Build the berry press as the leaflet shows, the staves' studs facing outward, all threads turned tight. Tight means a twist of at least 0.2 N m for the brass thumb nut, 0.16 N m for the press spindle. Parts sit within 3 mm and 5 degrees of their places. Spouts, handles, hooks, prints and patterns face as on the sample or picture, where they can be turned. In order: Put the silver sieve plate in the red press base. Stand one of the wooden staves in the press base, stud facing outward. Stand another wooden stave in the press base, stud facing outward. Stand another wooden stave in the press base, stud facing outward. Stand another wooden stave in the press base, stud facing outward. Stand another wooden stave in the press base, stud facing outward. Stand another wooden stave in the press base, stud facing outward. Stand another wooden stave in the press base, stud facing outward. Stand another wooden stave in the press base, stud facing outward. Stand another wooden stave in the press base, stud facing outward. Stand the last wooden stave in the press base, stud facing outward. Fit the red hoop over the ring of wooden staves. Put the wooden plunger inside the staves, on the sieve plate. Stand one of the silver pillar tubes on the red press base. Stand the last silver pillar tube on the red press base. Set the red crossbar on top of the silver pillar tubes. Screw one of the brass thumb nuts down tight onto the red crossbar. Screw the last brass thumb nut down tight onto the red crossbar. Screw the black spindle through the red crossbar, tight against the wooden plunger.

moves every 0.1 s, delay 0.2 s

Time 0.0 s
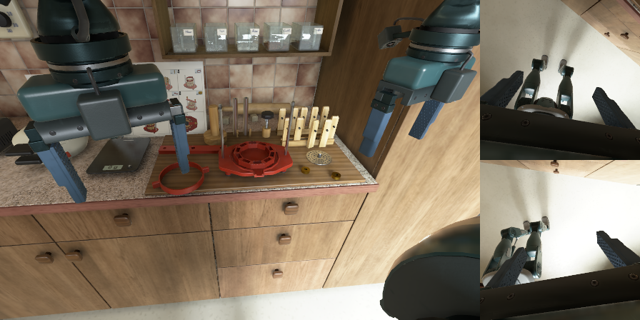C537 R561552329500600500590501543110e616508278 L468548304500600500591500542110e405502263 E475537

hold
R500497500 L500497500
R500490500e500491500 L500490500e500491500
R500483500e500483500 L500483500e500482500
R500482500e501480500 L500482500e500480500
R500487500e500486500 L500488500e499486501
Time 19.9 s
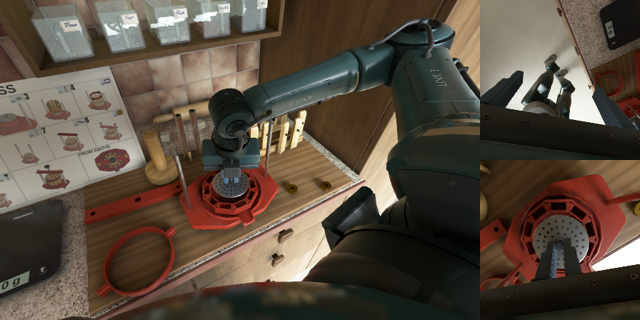C545 R494605339497598521600501509012e568534344 L406546239500600500522500598110e381521174 E462545

R496500503501500501500
hold
hold
hold
R500506500
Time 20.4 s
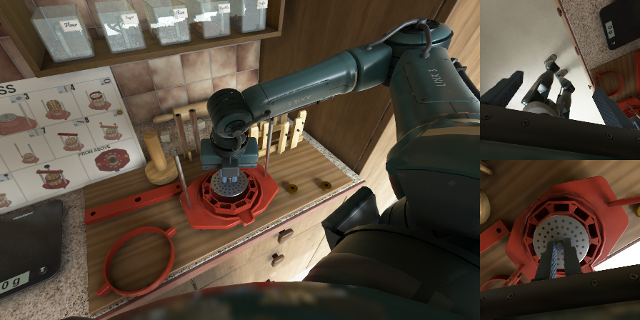C545 R493605340497598522600502509012e567534344 L406546239500600500522500598110e381521174 E462545

R500513500
R500516500
R500514500
R500512500
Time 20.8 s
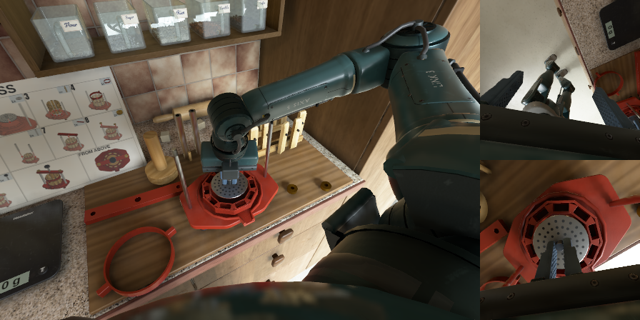C545 R493609340497598522600502509012e566536344 L406546239500600500522500598110e381521174 E462545

R500511499
R500507499
hold
R500501500
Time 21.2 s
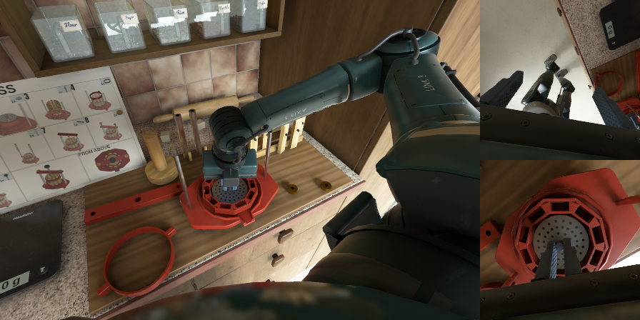C545 R493614340496598522600502509012e565538345 L406546239500600500522500598110e381521174 E462545

R500501500500500500500
R500501500500500500518
hold
hold
hold
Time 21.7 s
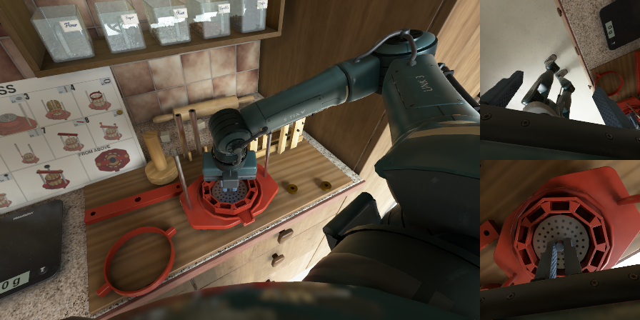C545 R493614340497598522600501509021e565538345 L406546239500600500522500598110e381521174 E462545

hold
hold
R500488501
R501475502
R502462504500502500500
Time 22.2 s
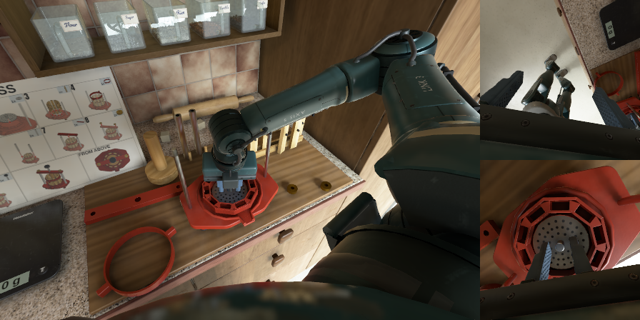C545 R493614340497598522600501509030e566538345 L406546239500600500522500598110e381521174 E462545

R503455506500503500500e511482495
R504450510500505500500e511480494
R506452513499506500500
R511464521498510500500
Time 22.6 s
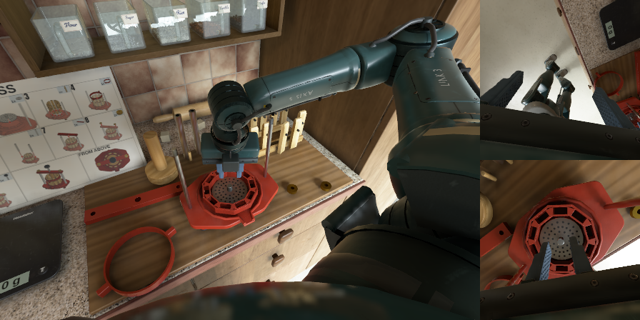C545 R494597342497598522600502506030e570531343 L406546239500600500522500598110e381521174 E462545

R516478528498514500500
R520490533498516500500
R522497535499517500500
R523501535499518500500
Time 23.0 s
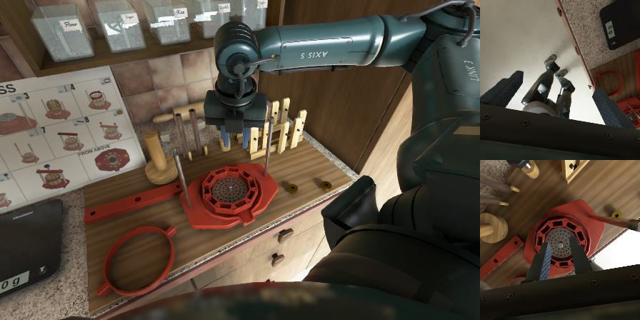C545 R499584352501598520599502489030e576529340 L406546239500600500522500598110e381520174 E462545

R524502534499518500500
R525501533498518501500
R526501531498518501500
R528503530499518501500e508501495
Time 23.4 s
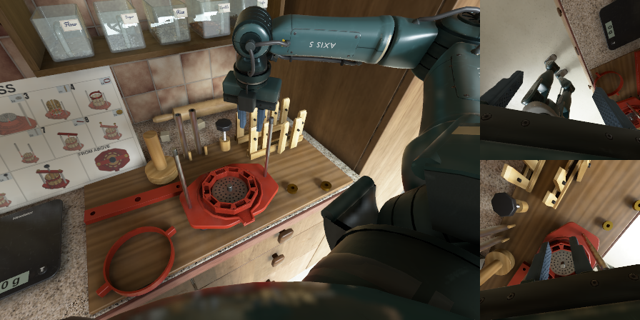C545 R509584366505598517593501464030e580532338 L406546239500600500522500598110e381520174 E462545

R530504528499518501500
R531504526499518501500
R532505525499518501500
R533505524499518501500
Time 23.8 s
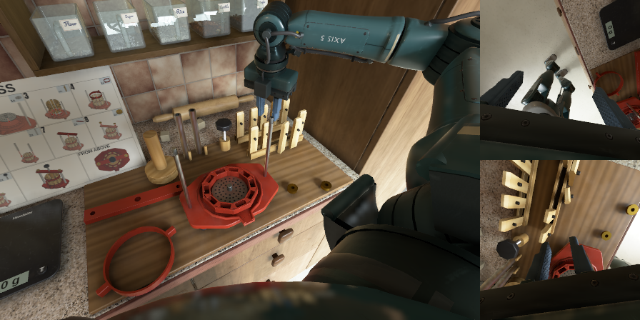C545 R521584379507599513581502441030e585533335 L406546239500600500522500598110e381520174 E462545

R534505523499518501500
R534505521499517501500
R533507519499516501500
R525510514500512501500
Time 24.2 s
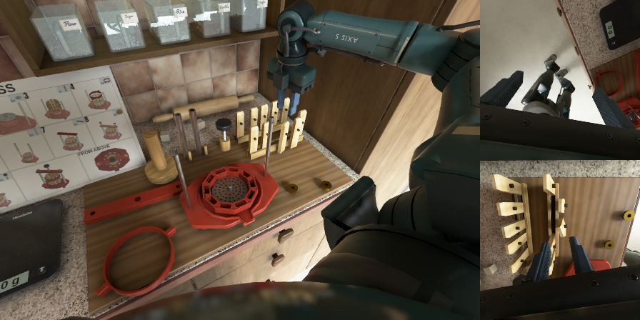C545 R535587389508599509562502422030e588535333 L406546239500600500522500598110e381520174 E462545

R516511509500508500500
R508508505
hold
hold
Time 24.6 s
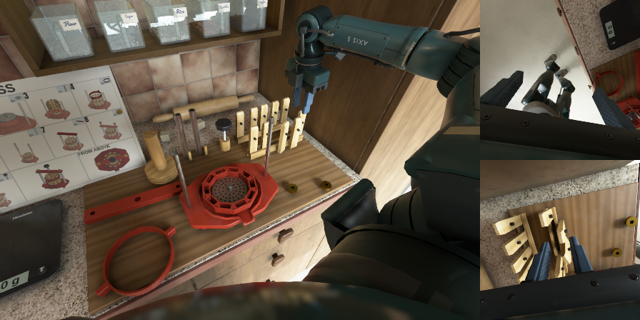C545 R544591394509599506549501413030e589536332 L406546239500600500522500598110e381520174 E462545

hold
hold
R498509498500501501500
R496518497
R497523498
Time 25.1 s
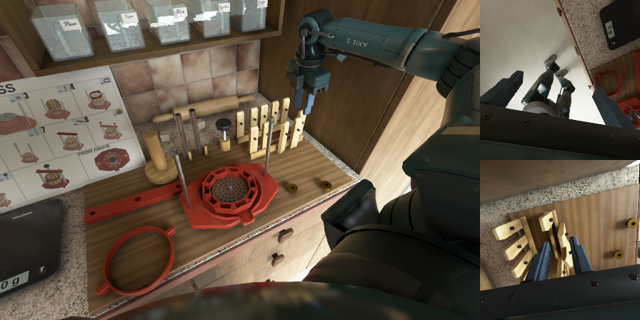C545 R544591394509599507549502413030e589536332 L406546239500600500522500598110e381520174 E462545

R498521500
R500520500
R500517500
R500511500
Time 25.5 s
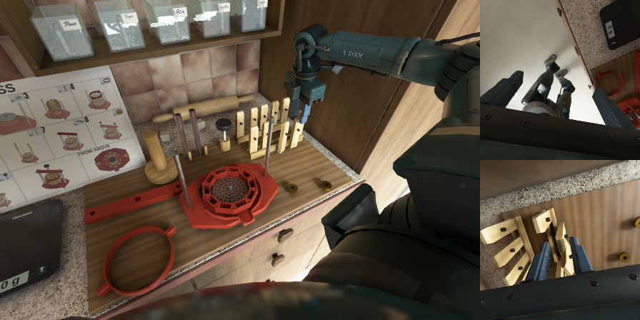C545 R543600393508599507548502413030e589538333 L406546239500600500522500598110e381520174 E462545

R500504500
hold
R500500500500500500470
hold
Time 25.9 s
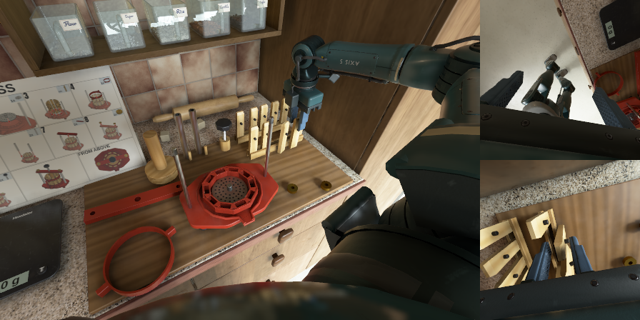C545 R543604393508599507548502413030e588538333 L406546239500600500522500598110e381520174 E462545

R500500500
hold
hold
hold
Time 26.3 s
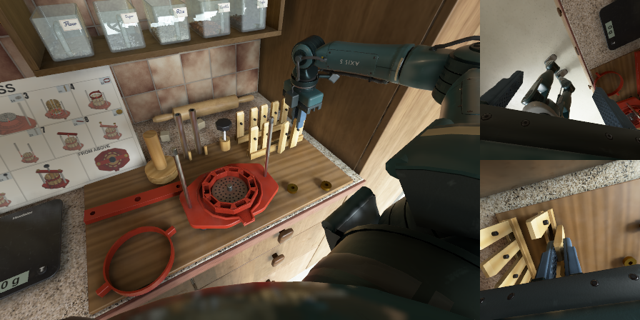C545 R543604393508599507548502413011e588538333 L406546239500600500522500598110e381520174 E462545

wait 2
R500486499
R501473497
R503465486
R505467473
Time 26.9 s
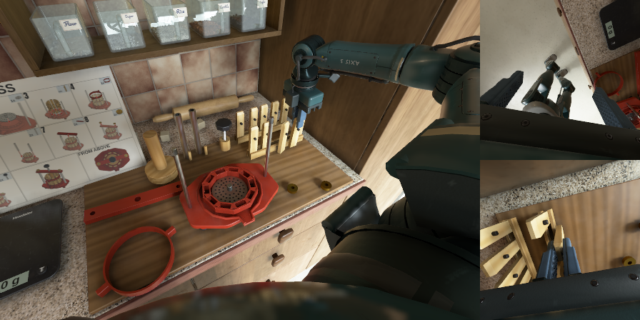C545 R543600393508599507549502413010e589538332 L406546239500600500522500598110e381520174 E462545

R507476458
R507486448
R504492444
R500493444
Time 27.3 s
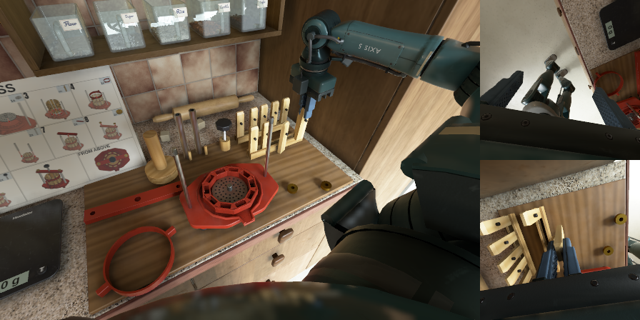C545 R546589380508599507548503413010e599540323 L406546239500600500522500598110e381520174 E462545

R492494444e513510481
R485494445e508507488
R477494448e500502499
R469494452498499500500
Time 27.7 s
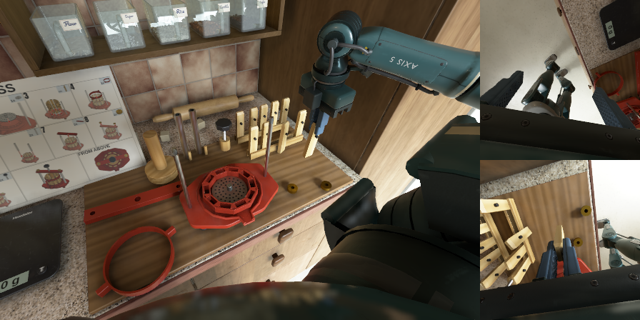C545 R544585357508599508548503413010e605543315 L406545239500600500522500598110e381520174 E462545

R461496458
R456497464
R451498471
R447499477e453473540
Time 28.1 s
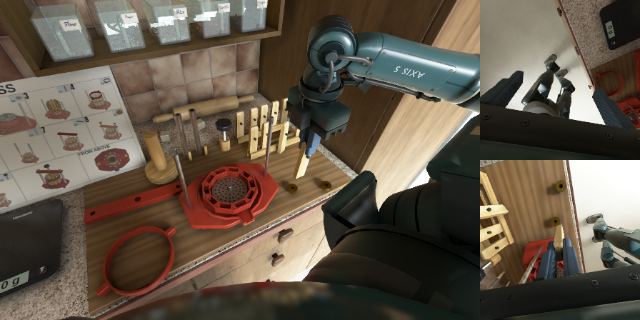C545 R531583338508599507549502413010e599539323 L406546239500600500522500598110e381520174 E462545

R446500482e446472537
R448501486e445476531
R459505490e455484521
R472509493
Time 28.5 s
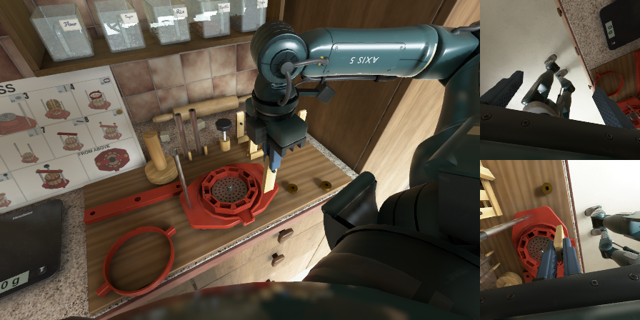C545 R510583329508599507549502413010e578528338 L406546239500600500522500598110e381520174 E462545

R486508497
hold
hold
hold
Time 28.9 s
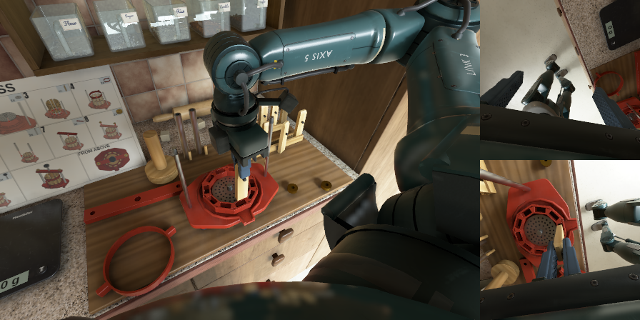C545 R500585327508599507549502413010e570526342 L406545239500600500522500598110e381520174 E462545

R500506500
R500511500499501500500
R500513500
R500511500
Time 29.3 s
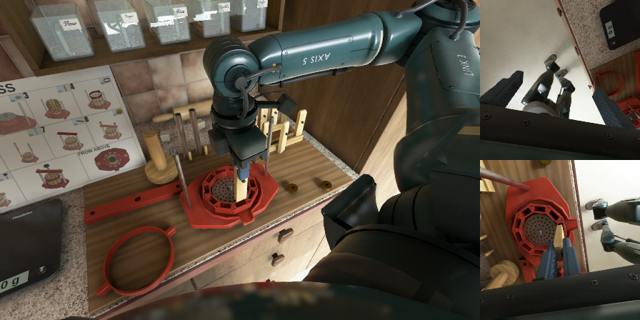C545 R500588327508600506549502413010e569527342 L406545239500600500522500598110e381520174 E462545

R500510500
R500509500
R500510500
R500510500
